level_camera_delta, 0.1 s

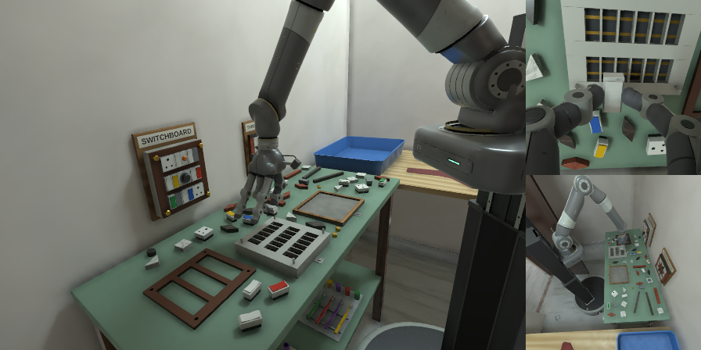R -6 358 751, -5 100 -5, -61 -7 -79, 17, tips 0 -22 175, 30 108 170, 0 18 177, -30 108 170. Base. Camera 1291, -2 33 94, 100 8 0

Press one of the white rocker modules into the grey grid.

R502511500500500499485t500511496i500500500m500483493r500500500
